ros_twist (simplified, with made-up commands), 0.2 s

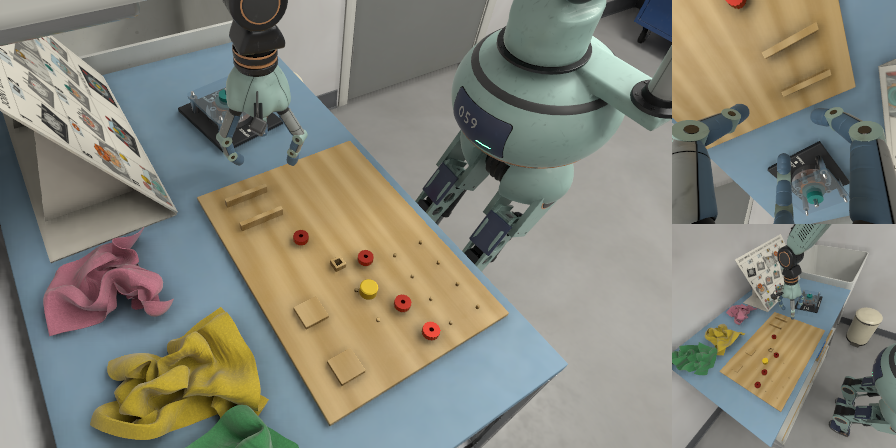R 500 -68 79, 0 -1 -100, 56 -83 1, 76, tips 0 -52 147, 37 21 147, -37 21 147. Base. Camera 739 479 606, -38 -52 -77, -85 53 6

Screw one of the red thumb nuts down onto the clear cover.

twist: {linear: {x: 0.021, y: 0.244, z: -0.041}, angular: {x: 0.01, y: 0.00, z: 1.68}}
gripper: {position: 0.057}
thumb: {thumb_x: 0.000, thumb_y: 0.032, thumb_z: 0.000}
index: {index_x: -0.028, index_y: -0.017, index_z: 0.000}
middle: {middle_x: 0.028, middle_y: -0.017, middle_z: 0.000}
cmd_vel: {linear: {x: 0.000, y: 0.000}, angular: {z: 0.00}}
